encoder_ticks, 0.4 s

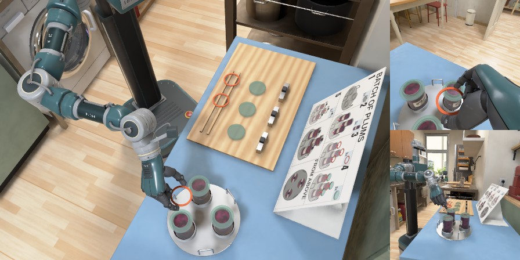R joints 71 51 -71 82 41 -63 101, 722 -305 160, 41 30 -86, 59 -81 -1, 37, tips 15 11 124, 15 81 126, 6 44 72, -10 40 64, -22 39 58. Torso joints 660. Camera 1069 -418 1052, -45 26 -85, 63 77 -10
2858,2633,1244,2982,2510,1327,3200,37,15,11,124,15,81,126,6,44,72,-10,40,64,-22,39,58,660

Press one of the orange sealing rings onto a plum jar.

2851,2582,1234,2848,2471,1357,3233,36,15,12,124,15,80,126,6,44,72,-10,40,64,-21,39,58,659
